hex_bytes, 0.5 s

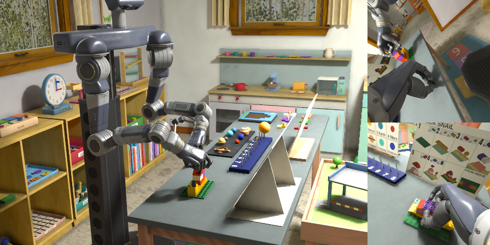R 44 625 1570, 16 89 42, 96 -4 -28, 18, tips 18 23 106, 19 68 108, 6 45 62, -10 44 56, -22 42 51. L 25 684 1823, 1 100 -7, 37 6 93, 7, tips 15 -37 123, 23 -59 124, 6 -59 125, -10 -43 56, -22 -42 51. Base. Camera 1444, -1 27 96, 100 3 0

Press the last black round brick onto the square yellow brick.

8147F77BE800800800B6C7F67CA7FF7EA84C7FE8007F28748037DB8458097E385283960D6B49967F5874FFF7FF7C17E58018227FD7FF81C7F1800800800800800800800800800
